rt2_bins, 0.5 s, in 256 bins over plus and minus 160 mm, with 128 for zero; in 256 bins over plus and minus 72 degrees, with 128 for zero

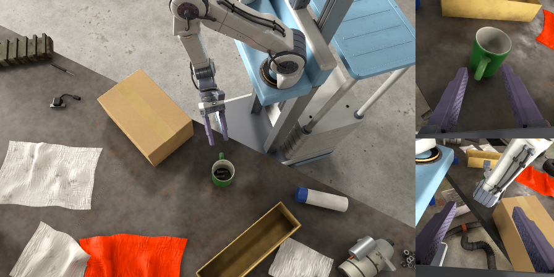R 496 -60 363, 0 89 -45, 98 8 16, 80. L 521 304 121, 4 85 -52, 93 15 32, 48. Camera 661 649 1066, -10 -35 -93, -96 29 0

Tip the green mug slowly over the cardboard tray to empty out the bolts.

0 128 128 128 128 128 128 0 122 122 101 129 151 102 102
